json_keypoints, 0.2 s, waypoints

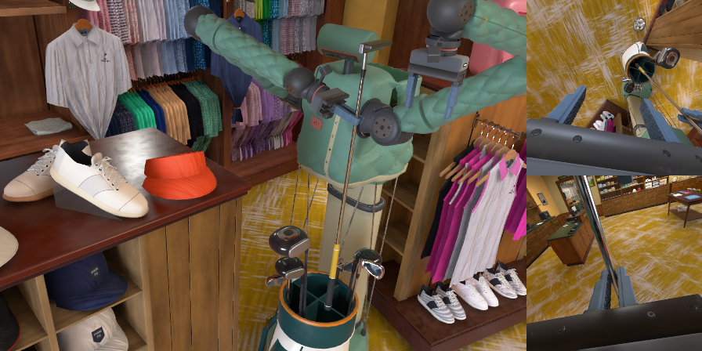R 500 388 1581, -10 96 -27, 99 10 1, 11. L 536 599 1682, 0 0 -100, 10 -99 0, 82. Camera 1481 1075 1996, -61 -65 -46, -74 67 5
{"right": {"points": [512.0, 273.3, 1613.4, 484.9, 386.6, 1580.9, 516.0, 389.8, 1581.0]}, "left": {"points": [536.3, 598.4, 1802.2, 541.0, 548.1, 1682.0, 530.8, 649.6, 1682.4]}}

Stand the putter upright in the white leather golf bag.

{"right": {"points": [512.7, 273.3, 1573.0, 490.9, 386.8, 1539.3, 510.8, 388.9, 1539.2]}, "left": {"points": [532.0, 581.5, 1802.1, 536.7, 531.1, 1681.9, 526.5, 632.6, 1682.3]}}
